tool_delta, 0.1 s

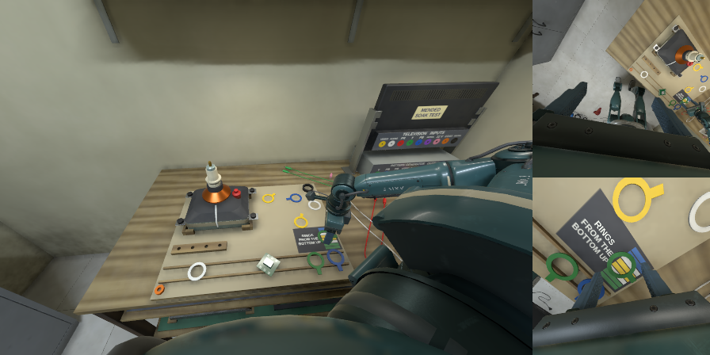R 214 533 365, 0 100 1, 32 -1 95, 65. L -416 16 199, 0 100 0, 82 0 57, 110. Base. Head -34 39. Camera 581, 0 62 78, 100 0 0

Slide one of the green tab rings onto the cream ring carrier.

R503501514500500499500 L500500500 B500500500 E500500
